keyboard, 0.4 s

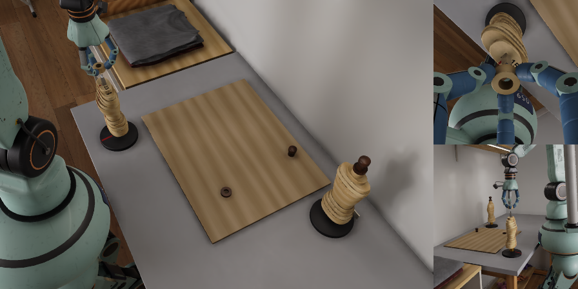R -290 666 756, 1 100 1, 72 0 -70, 24, tips 0 -20 146, 18 10 146, -17 10 146. Base. Camera 961, 2 80 60, 100 -2 0

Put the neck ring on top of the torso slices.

> f28 x15 index -1 0 -1
